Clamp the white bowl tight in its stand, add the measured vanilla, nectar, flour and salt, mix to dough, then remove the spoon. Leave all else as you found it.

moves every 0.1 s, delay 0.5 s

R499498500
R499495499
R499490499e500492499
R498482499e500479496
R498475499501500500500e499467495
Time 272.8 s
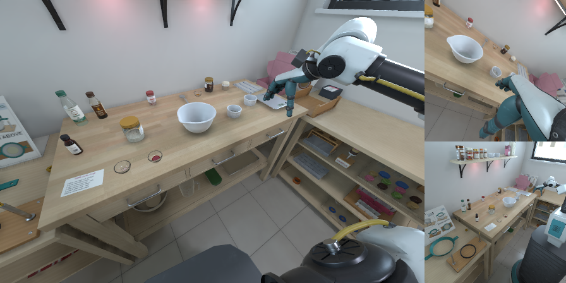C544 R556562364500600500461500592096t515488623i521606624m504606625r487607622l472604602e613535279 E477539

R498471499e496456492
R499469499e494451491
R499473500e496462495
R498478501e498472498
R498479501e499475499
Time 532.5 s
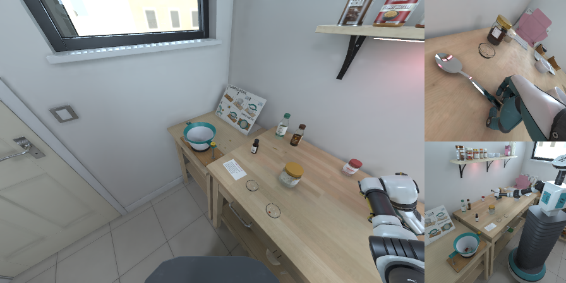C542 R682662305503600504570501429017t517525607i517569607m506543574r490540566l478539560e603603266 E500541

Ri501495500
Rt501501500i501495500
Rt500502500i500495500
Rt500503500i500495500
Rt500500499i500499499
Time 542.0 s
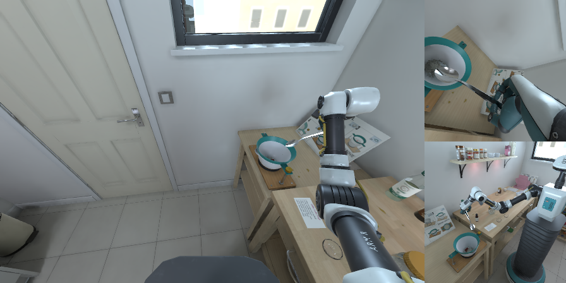C542 R621598376535594494505504600004t517532607i518558608m507544565r490542557l478541552e581597295 E500541

R481499518504483489500
R481498518505483490500
R482498518505483490500
R482499517504482490500
R482499517504483489500
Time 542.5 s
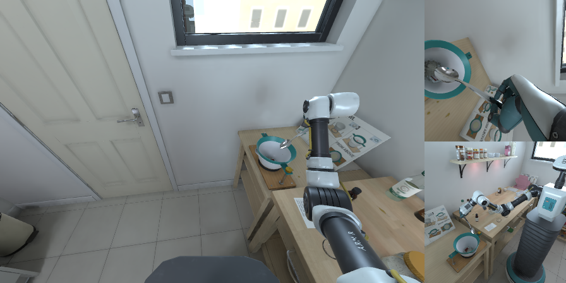C542 R612598387550585514474499597004t517532607i518558608m507544565r490542557l478541552e575601296 E500541

R482499517505483489500
R482499518505483490500
R483499518504483490500
R483498517504483490500
R485498515504485491500
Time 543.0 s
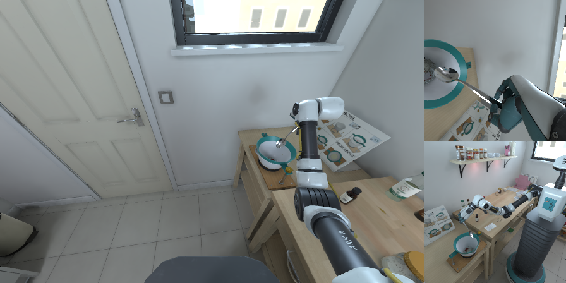C542 R603598397557573537446499584004t517532607i518558608m507544565r490542557l478541552e570603297 E500541

R487499512503487492500
R491498508502491494500
R494498505502494497500
R497497502501497499500
R498498499
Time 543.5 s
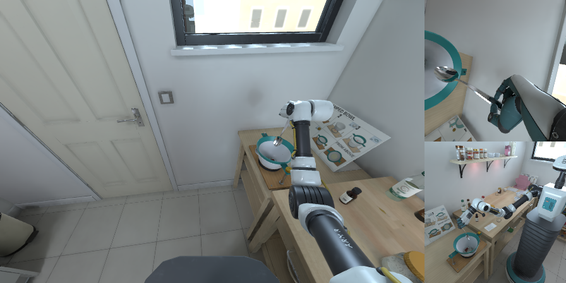C542 R595598408555559559424506565004t517532607i518558608m507544565r490542557l478541552e567603299 E500541

hold
hold
hold
R499498499
R499499499500500499500
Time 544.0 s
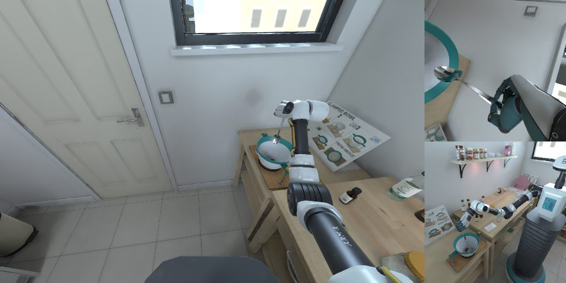C542 R591598413551552569416511553004t517532607i518558608m507544565r490542557l478541552e566601300 E500541

R497502496500498496500
R495509493500496493500
R495524493500496493500
R496538495500498494500
R497548497
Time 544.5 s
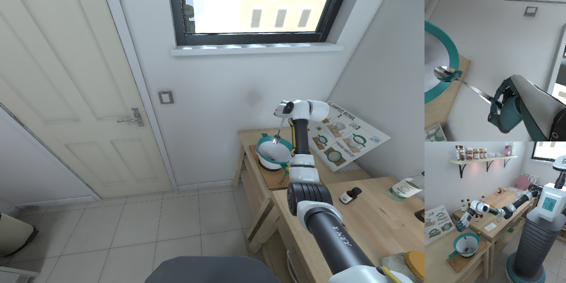C542 R591598412550552569416511553004t517532607i518558608m507544565r490542557l478541552e566601300 E500541

R498548498
R499544498
R499538498
R499530498
R499523498
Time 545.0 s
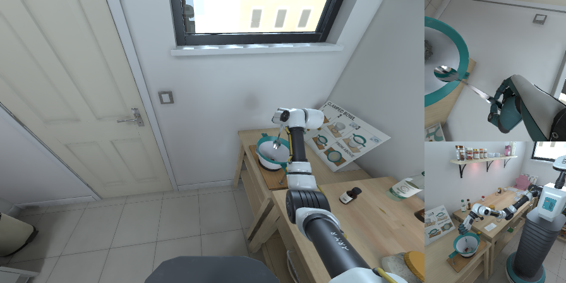C542 R590607411552547571415519550004t517532607i518558608m507544565r490542557l478541552e565607296 E500541

R499515499
R500509499t501504497
R503503498
R507500497
R505498491499499500500
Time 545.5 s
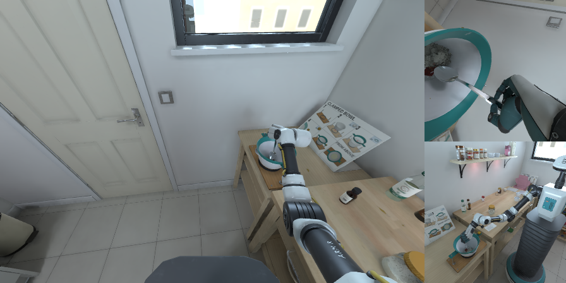C542 R590629410552547571415519550004t517532607i518558608m507544565r490542557l478541552e563613291 E500541

R499498485
R488498487499500500500
R480498495
R479497508500500501500
R485498517501500501500
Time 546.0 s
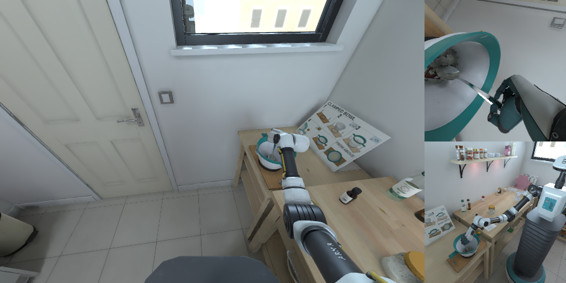C542 R591634410552547571415519550004t518533607i518559608m507544565r490542557l478541552e564614290 E500541

R497497522502500500500
R509498519
R519497510501500499500
R524497500501500499500
R525497490500500499500
